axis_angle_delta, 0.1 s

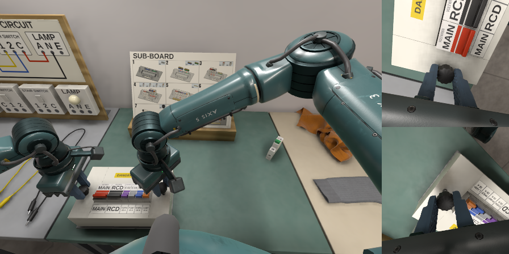R 350 38 105, 0 0 -100, -69 73 0, 25. L 377 256 91, 0 0 -100, -100 9 0, 25. Base. Head -7 43. Camera 111 -10 540, 73 -9 -68, -13 -99 0

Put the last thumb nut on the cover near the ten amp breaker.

right position: -0.1 0.0 -0.5; gripper: 0.0
left position: 0.0 0.0 -0.1; rotation: -0.97 -0.10 -0.24 0.1; gripper: 0.1
base: 0.0 0.0 0.0
head: -0.1 0.0
